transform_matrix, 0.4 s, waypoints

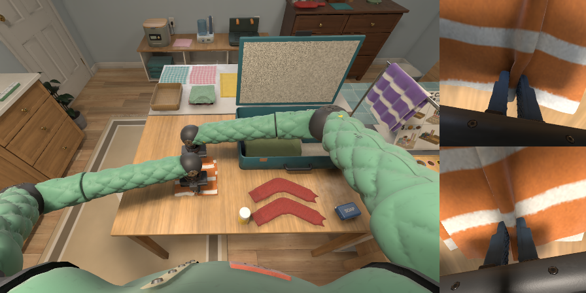R 645 110 820, 0 0 -100, -7 100 0, 12. L 504 100 819, 1 0 -100, 7 -100 0, 12. Base. Head 0 52. Camera 121 -14 1620, 62 1 -79, 0 -100 -1
right matrix: -0.998 -0.070 0.003 0.645 -0.070 0.998 -0.004 0.110 -0.002 -0.004 -1.000 0.820; gripper: 0.012
left matrix: 0.997 0.073 0.008 0.504 0.073 -0.997 0.002 0.100 0.008 -0.002 -1.000 0.819; gripper: 0.012
base: 0.000 0.000 0.000
head: 0.001 0.908

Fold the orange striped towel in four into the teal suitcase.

right matrix: -0.998 -0.069 0.004 0.645 -0.069 0.998 -0.004 0.109 -0.004 -0.004 -1.000 0.828; gripper: 0.007
left matrix: 0.997 0.073 0.008 0.504 0.073 -0.997 0.003 0.100 0.008 -0.002 -1.000 0.827; gripper: 0.006
head: -0.001 0.907
